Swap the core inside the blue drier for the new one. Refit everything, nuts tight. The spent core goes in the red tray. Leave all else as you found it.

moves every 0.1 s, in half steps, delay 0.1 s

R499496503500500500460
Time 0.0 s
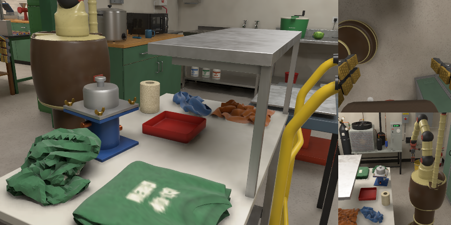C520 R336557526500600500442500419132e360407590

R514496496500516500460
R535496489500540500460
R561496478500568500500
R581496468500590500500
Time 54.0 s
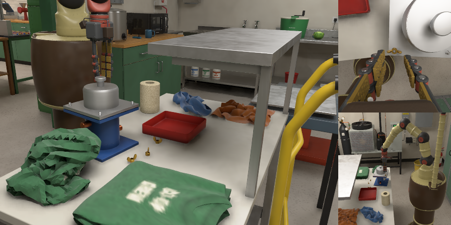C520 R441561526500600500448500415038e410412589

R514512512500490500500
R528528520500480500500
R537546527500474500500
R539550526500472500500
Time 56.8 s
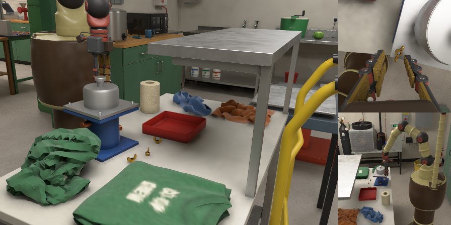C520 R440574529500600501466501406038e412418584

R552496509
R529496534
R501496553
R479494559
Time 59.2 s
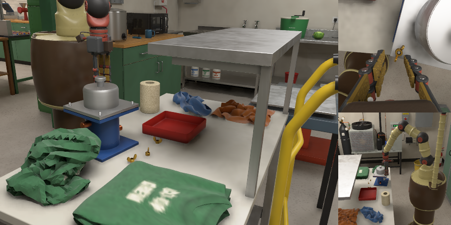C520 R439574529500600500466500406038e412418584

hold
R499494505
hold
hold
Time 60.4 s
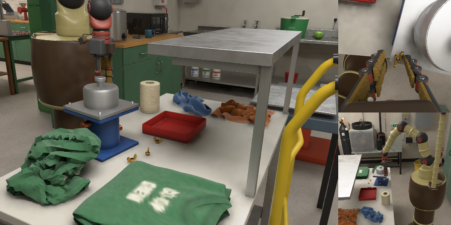C520 R443575528500600500466500406038e414420583

R533498532
R503496552
R477494560
R464492537
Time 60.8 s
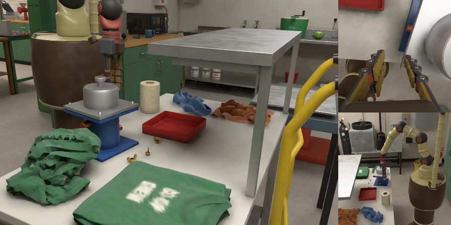C520 R448575534500600500466500406038e418419586

R461488504
R462476476
R469468463
R481492465
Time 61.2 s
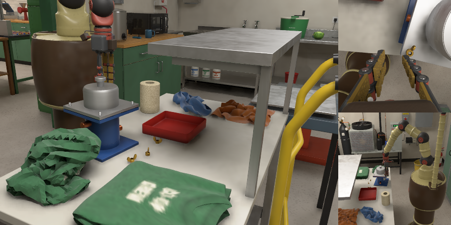C520 R441571534500600500467500406038e413416587

R500524472
R531528482
R556508488
R552496509
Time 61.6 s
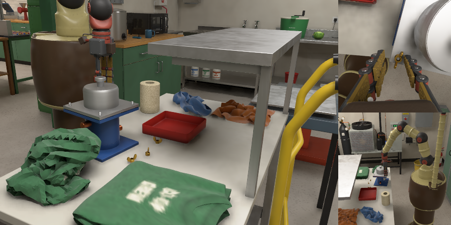C520 R442575528500600501467501406038e414420583

R528496532
R500494551
R479494559
R466492536
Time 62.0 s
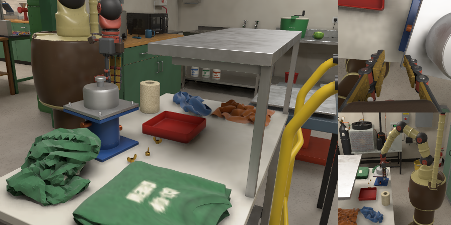C520 R448574534500600500466500406038e417419586

R463488503
R462474476
R467468464
R481492465
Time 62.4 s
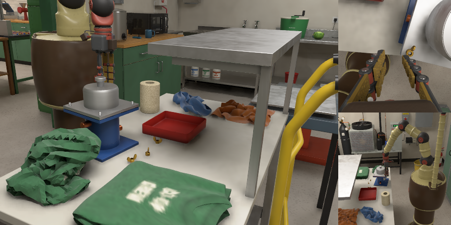C520 R442572535500600500467500406037e413416587

R500526472
R523528484
R542508492
R541494503
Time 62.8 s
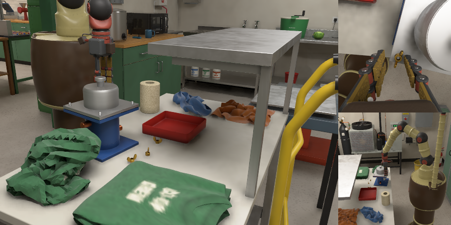C520 R443575528500600501467500406038e414420583

R524492514
R488484503
R459476489499508498500
R462482487500544500500
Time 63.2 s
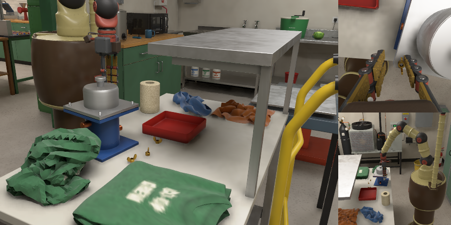C520 R446573529500600500466500406038e416419584

R484492496500584500500
R500498500500604500500
R504498502500608500500
R500496504500608500500
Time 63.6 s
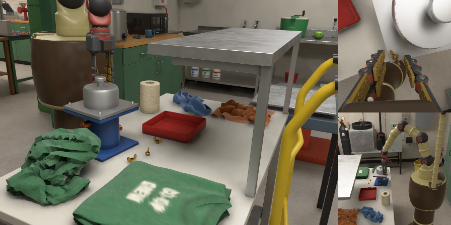C520 R441572527500600500419500441038e413418584

R498496504498608501500
R498496504498608501500
R499496503500610500500
R499496503500610500500
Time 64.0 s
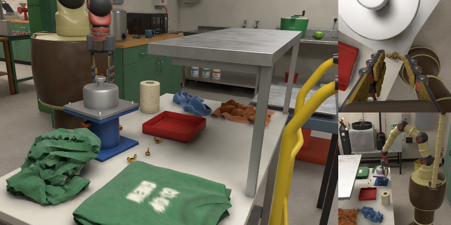C520 R441572527500600500400500505038e413418584

R499496503500608500500
R499496503500608500500
R499496503500608500500
R499496503498608501500
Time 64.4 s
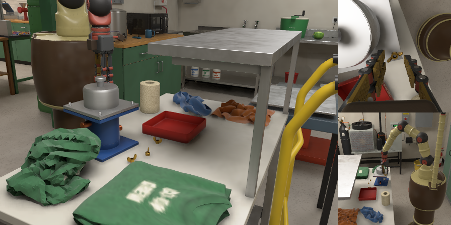C520 R441571527500600500441500581038e413418584

R500496504498608501500
R500496504500608500500
R499500503500602500488
R498520501500566500500
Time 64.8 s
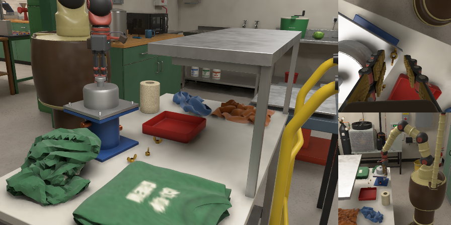C520 R441571527500600500514500599038e413418584

R499536503
R500530504
hold
R501496502497500499500
